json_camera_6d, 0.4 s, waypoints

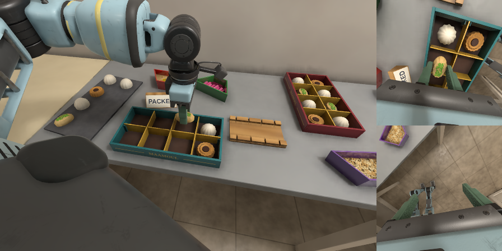R 436 134 55, 0 67 74, 81 43 -39, 110. L -9 -31 488, 0 67 74, -18 73 -66, 33. Base. Camera 406, 0 -67 -74
{"right": {"position": [0.436, 0.134, 0.055], "rotation": [0.582, -0.603, 0.546, 0.813, 0.432, -0.390], "gripper": 0.110}, "left": {"position": [-0.009, -0.031, 0.488], "rotation": [0.983, 0.133, -0.123, -0.181, 0.730, -0.659], "gripper": 0.033}, "base": [0.000, 0.000, 0.000]}

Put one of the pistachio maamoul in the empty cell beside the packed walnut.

{"right": {"position": [0.436, 0.135, 0.055], "rotation": [0.581, -0.601, 0.549, 0.814, 0.429, -0.392], "gripper": 0.110}, "left": {"position": [-0.009, -0.017, 0.503], "rotation": [0.983, 0.133, -0.123, -0.181, 0.730, -0.659], "gripper": 0.032}, "base": [0.000, 0.001, 0.000]}
